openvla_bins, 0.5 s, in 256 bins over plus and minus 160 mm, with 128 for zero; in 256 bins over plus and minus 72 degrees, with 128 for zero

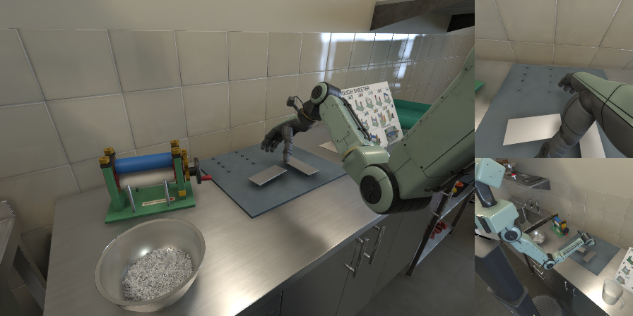R 130 -11 831, -37 92 12, -28 -23 93, 115, tips 20 -35 135, 27 146 135, 5 147 136, -16 148 131. Base. Camera 448, -2 -89 -45

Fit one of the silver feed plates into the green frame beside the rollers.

194 133 149 161 120 88 255 128 128 128 128 128 128 128 128 128 128 128 128 128 128 128
